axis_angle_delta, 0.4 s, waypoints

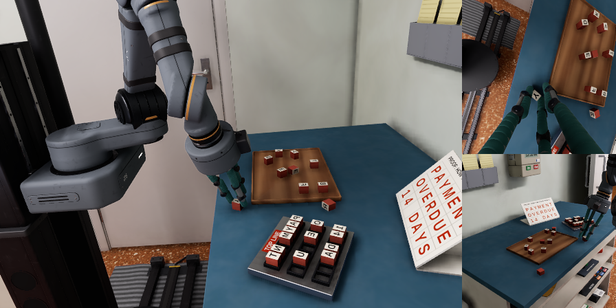R 424 -48 30, 22 36 -91, 47 78 42, 26. Base. Camera 457 -711 424, -6 92 -39, 100 2 -9

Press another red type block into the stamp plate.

position: 0.1 0.0 1.2; rotation: -0.05 -0.02 -1.00 0.2; gripper: 0.0
base: 0.0 0.0 0.0
